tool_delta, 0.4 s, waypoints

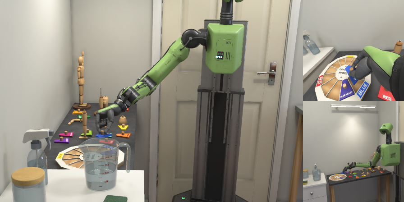R -199 551 1525, -5 70 -71, -100 -4 3, 2, tips 15 34 124, 16 58 125, 6 45 63, -10 43 56. Base. Camera 651, 1 26 97, 100 -2 0

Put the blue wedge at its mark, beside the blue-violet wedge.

R469499539505499500498t502512496i501489496m500500500r500500500 B500500500
